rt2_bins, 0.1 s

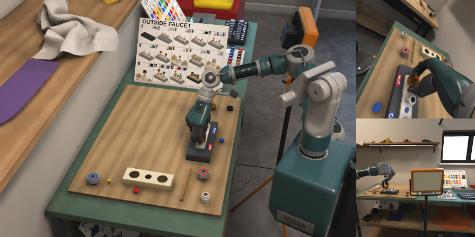R 494 -199 86, -1 -1 -100, -5 100 -1, 29, tips 14 25 125, 24 69 125, 6 69 125, -10 43 56, -22 41 51. Base. Camera -122 940 1152, 42 -67 -60, -85 -53 0

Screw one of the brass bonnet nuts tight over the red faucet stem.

0 128 128 128 128 127 138 171 128 128 128 128 129 128 128 129 128 128 128 128 128 128 128 128 128 128
